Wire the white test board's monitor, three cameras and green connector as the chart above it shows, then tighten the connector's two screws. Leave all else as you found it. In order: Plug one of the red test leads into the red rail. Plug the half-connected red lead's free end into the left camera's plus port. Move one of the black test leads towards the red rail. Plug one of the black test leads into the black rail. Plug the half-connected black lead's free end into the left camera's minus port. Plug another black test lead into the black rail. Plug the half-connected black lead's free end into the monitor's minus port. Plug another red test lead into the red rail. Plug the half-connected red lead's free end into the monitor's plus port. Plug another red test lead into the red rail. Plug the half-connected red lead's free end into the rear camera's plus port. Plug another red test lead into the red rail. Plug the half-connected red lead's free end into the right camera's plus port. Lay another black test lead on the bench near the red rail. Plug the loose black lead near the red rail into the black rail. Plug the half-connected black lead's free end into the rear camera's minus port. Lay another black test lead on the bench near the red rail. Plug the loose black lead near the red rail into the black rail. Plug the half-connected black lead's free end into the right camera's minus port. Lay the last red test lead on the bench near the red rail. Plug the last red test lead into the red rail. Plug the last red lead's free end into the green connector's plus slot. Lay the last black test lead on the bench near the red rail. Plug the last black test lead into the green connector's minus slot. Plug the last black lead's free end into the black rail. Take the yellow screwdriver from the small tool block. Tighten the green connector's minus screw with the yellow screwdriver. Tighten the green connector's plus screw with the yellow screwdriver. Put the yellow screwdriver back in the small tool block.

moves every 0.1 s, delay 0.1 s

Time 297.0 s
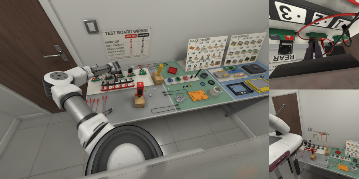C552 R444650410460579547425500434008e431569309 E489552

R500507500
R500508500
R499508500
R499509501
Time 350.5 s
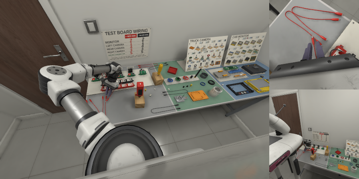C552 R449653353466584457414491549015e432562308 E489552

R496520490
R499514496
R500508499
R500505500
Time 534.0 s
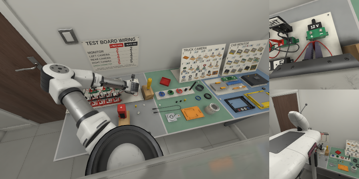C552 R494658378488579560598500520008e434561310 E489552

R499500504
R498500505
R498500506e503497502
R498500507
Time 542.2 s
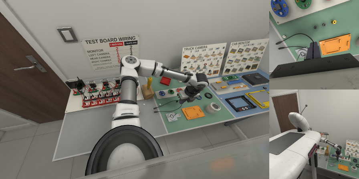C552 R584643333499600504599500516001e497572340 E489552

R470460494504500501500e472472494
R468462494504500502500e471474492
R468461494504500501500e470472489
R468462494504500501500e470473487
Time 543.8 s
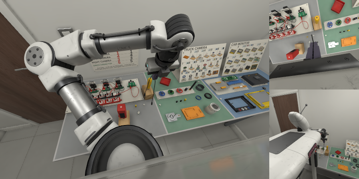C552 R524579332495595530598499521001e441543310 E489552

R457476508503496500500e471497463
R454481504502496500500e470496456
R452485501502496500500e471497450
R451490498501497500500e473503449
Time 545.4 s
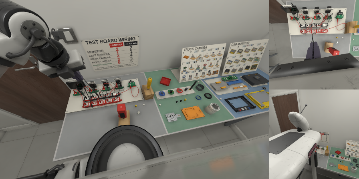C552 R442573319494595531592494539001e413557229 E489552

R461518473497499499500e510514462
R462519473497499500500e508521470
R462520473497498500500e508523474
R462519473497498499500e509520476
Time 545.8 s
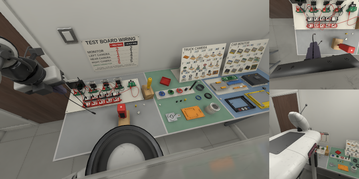C552 R425581308494596526591494541001e418564213 E489552

R462519473497499499500e509520478
R462519473497499500500e509518481
R464521475497498500500e511509480
R474529481496498499500e507512488
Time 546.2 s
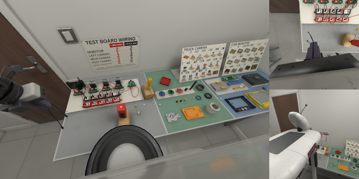C552 R408590296495597523590494543001e421573204 E489552

R488536488495499499500
R504539499495500499500e501513499
R517538508495500500500e499497501
R528534514496500500500e496495505
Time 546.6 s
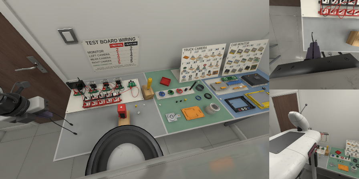C552 R405606293497599516590495544001e424579200 E489552

R535530516497500499500
R538527518497500499500
R539527519497500499500e489505519
R538527519
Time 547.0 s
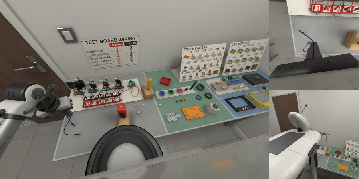C552 R420618300498599510589498545001e421579204 E489552

R538528518498500500500
R537531518497500499500
R534532517497500499500e488509530
R532534516497500499500
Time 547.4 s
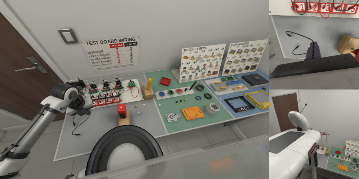C552 R436633308498600506589499545001e416584216 E489552

R531535515497500499500
R530536514497500499500
R527537513498501499500
R522534510
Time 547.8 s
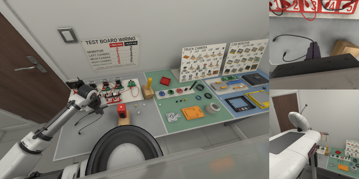C552 R449647315499600501589500545001e412589230 E489552

R517530507499500500500
R511525505
R507520504
R504512502
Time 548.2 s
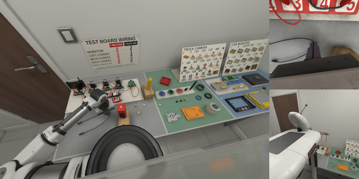C552 R456660318500600500589500545001e412597239 E489552

R501505501
R500502500
hold
hold
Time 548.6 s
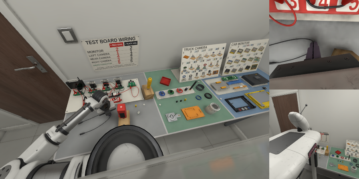C552 R456663318500600500589500545001e412599240 E489552

hold
R500500500500500500521
hold
hold
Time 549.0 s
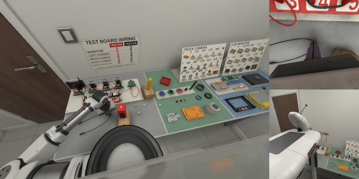C552 R456663318500600500589500545001e412599240 E489552

hold
hold
hold
hold
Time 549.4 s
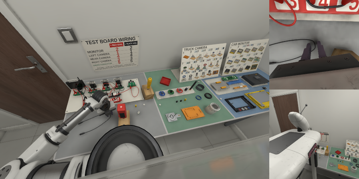C552 R456663318500600500589500545022e412599240 E489552

hold
R500498500
R500487500
R499474500
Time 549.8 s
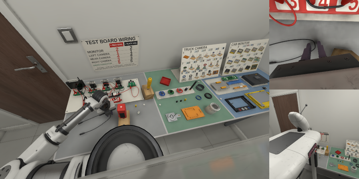C552 R457662318500600500589500545022e412599240 E489552

R497461499500498500500
R494455498501494500500
R485467496502484501500
R475485494503475502500
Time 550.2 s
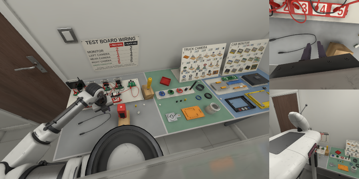C552 R455645317499600502586500551022e411592239 E489552

R470494492504471504500
R470496492504471504500e505497476
R471498492503471505500
R471499492503471505500
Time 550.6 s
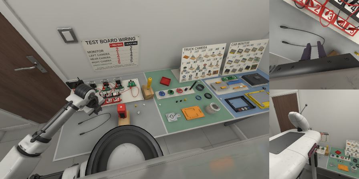C552 R442642314492600506557500582022e412591228 E489552

R471501492503471505500
R471502492502471506500
R471504492500471506500
R471505492500471506500
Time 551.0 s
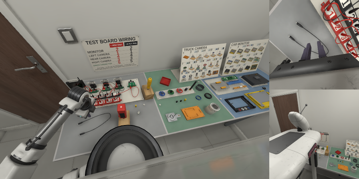C552 R429643310482598503516500599022e414591222 E489552

R471506492500471506500e499496500
R472507492499471506500e496484503
R474508492499473505500e497486506
R477509493499476505500e498496506
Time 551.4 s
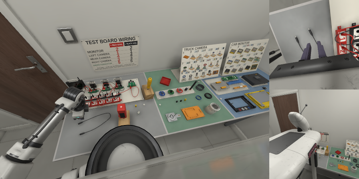C552 R417645307474596492472500596022e414589223 E489552

R484514495499483503500
R491517498499491502500
R496512499
hold
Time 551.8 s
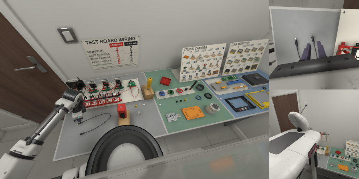C552 R411651305473595485452500588022e413589224 E489552

R500500500500500500500
R501500500
hold
R499502499
R496509495
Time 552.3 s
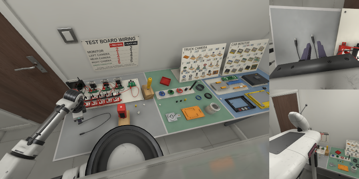C552 R411652305473595485452500587022e413590225 E489552

R493517492
R494520493
R496518496
R498513498
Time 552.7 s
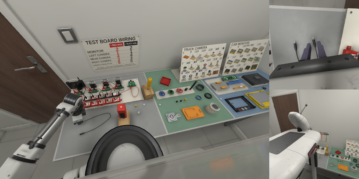C552 R408658303473595485452500587022e415592222 E489552

R500508500
R500504500
R500503500
R500502500
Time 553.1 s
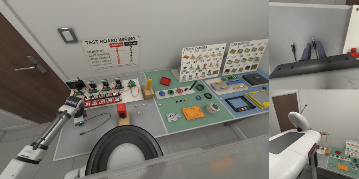C552 R408662302473595485452500587022e415594222 E489552

hold
hold
R500502500
hold
R500503500
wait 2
R500502500500500500478
R499501500
hold
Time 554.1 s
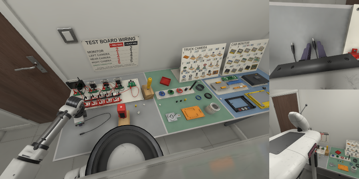C552 R408663302473595485452500587022e415595222 E489552

hold
hold
hold
hold
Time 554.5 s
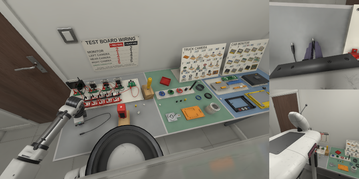C552 R408663302473595485452500587008e415595222 E489552

hold
R501488501
R502473502500501500500
R509461507500504500500
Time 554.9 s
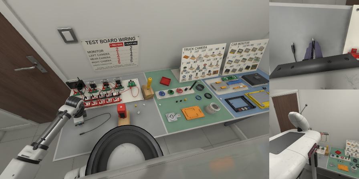C552 R408661302472595485452500587008e415594222 E489552

R518455514500508500500e492466514
R526453520500512500500e490454520
R531455524500515500500e491464527
R536459528500517499500e494464530
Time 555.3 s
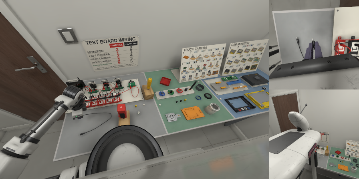C552 R415642308470595489462499593008e412580227 E489552

R538463530499519499500e496459536
R542473532499522500500e497474540
R546481535500525500500e498488543
R548489536501527500500e500493545
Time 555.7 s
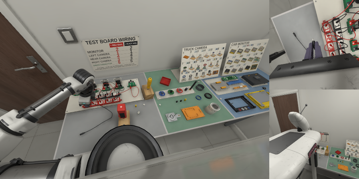C552 R432626321468595497491500600007e410566242 E489552

R549493537500528499500
R549495537500528499500
R549495537500528500500
R549496537501529500500e512499549
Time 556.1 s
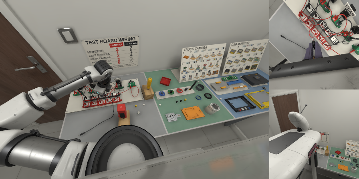C552 R456622339471595511537501593007e412564269 E489552

R549499537501529500500e514498546
R549504536500529500500
R548509535500530499500
R547513534501530499500e518518539
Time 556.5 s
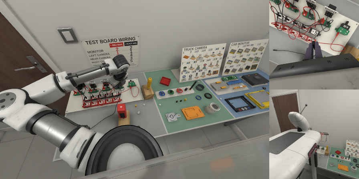C552 R475622353477595521569501572007e417564285 E489552

R546516532501529500500e519520537
R543523529501527500500e520519533
R537530525500524499500e516519525
R524538516500516499500
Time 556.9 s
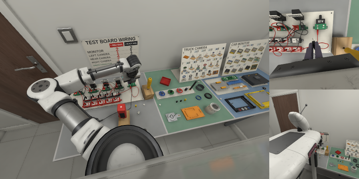C552 R495629367488595529593501536007e426571302 E489552

R512544508501508500500
R504545503501503500500
R500543503
R498534507
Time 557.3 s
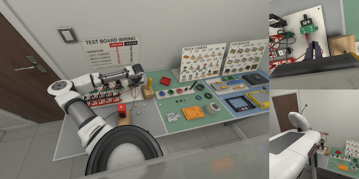C552 R503647372493595531598501520007e430581307 E489552

R497522510
R498511507
R499503503
hold
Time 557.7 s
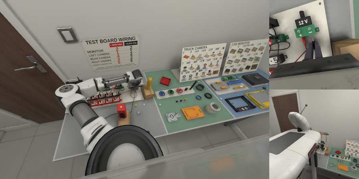C552 R502657375493595531598500520007e431587308 E489552

hold
hold
hold
hold
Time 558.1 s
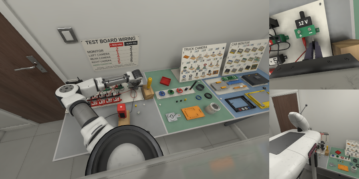C552 R502657376493595531598500520007e431587308 E489552

hold
hold
hold
hold
